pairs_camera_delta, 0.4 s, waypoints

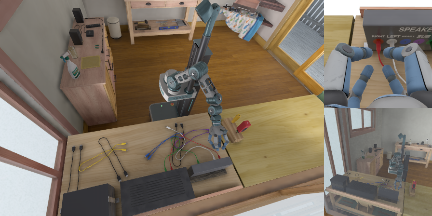R 393 270 1022, 13 98 12, -83 4 56, 36, tips 0 -28 158, 28 0 158, 0 27 158, -27 0 158. Base. Camera 1083, 7 -57 -82

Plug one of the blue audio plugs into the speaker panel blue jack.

position x=-2 y=-5 z=+0 rotation rx=-0.4 ry=+0.2 rz=+0.1 grip=-2 thumb thumb_x=+0 thumb_y=+2 thumb_z=+0 index index_x=-2 index_y=+0 index_z=+0 middle middle_x=+0 middle_y=+0 middle_z=+0 ring ring_x=+0 ring_y=+0 ring_z=+0 | base forward=+0 left=+0 turn_left=+0.0
